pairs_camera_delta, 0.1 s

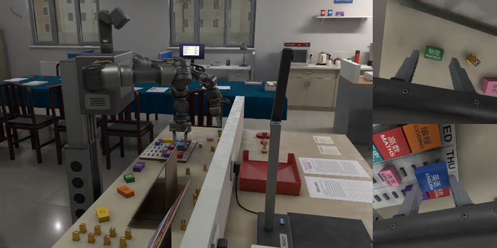R -35 110 1819, -3 99 16, 98 6 -20, 48. L 219 -3 2236, 22 95 24, -15 27 -95, 54. Base. Camera 678, 0 -96 -28

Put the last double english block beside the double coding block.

R: position x=+0 y=+2 z=+1 rotation rx=+0.0 ry=+0.2 rz=+0.0 grip=-8 | L: position x=+0 y=+3 z=+1 | base forward=+0 left=+0 turn_left=+0.0
